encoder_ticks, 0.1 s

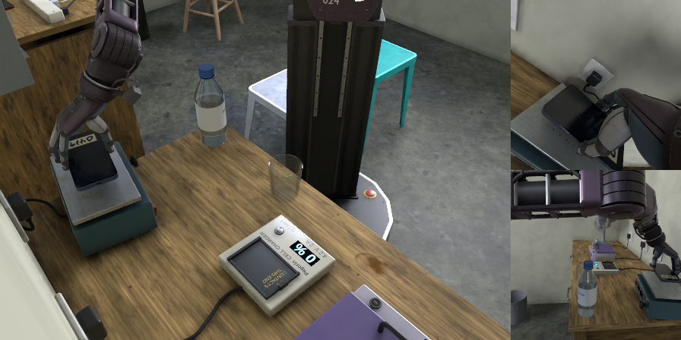R joints 107 61 -123 79 -117 64 -97, 554 -466 143, -1 0 -100, 57 -82 -1, 66, tips 13 4 104, 18 82 106, 3 82 105, -11 82 102, -23 77 91. Torso joints 647. Camera 1136 -98 655, -74 -9 -67, -9 100 -3
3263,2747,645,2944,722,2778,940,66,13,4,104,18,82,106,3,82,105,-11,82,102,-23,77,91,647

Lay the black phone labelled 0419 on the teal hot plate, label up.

3233,2744,640,2936,705,2747,953,52,13,32,101,18,68,108,4,70,105,-11,78,103,-23,79,90,647
